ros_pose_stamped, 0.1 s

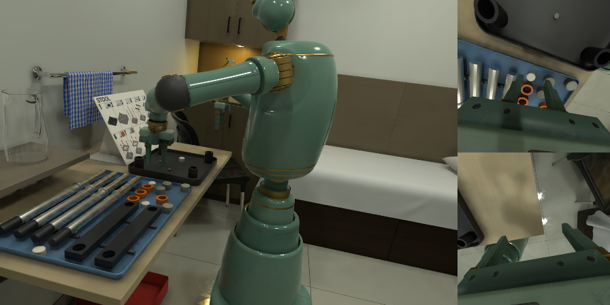R 330 -347 899, 0 0 -100, 0 -100 0, 110. L 434 203 850, 0 -1 -100, -100 -10 0, 42. Base. Camera 24 1171 1231, 15 -94 -29, -98 -19 11
right_pose: {position: {x: 0.3303, y: -0.3469, z: 0.8992}, orientation: {x: -1.000, y: -0.001, z: 0.000, w: 0.002}}
right_gripper: {position: 0.1100}
left_pose: {position: {x: 0.4340, y: 0.2029, z: 0.8503}, orientation: {x: 0.741, y: -0.671, z: 0.001, w: 0.002}}
left_gripper: {position: 0.0417}
base: {forward: 0.0000, left: 0.0000, turn_left: 0.000}

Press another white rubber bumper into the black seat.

right_pose: {position: {x: 0.3304, y: -0.3472, z: 0.8990}, orientation: {x: -1.000, y: -0.001, z: 0.000, w: 0.001}}
left_pose: {position: {x: 0.4349, y: 0.2218, z: 0.8309}, orientation: {x: 0.738, y: -0.674, z: -0.001, w: -0.002}}
base: {forward: 0.0001, left: -0.0001, turn_left: 0.000}
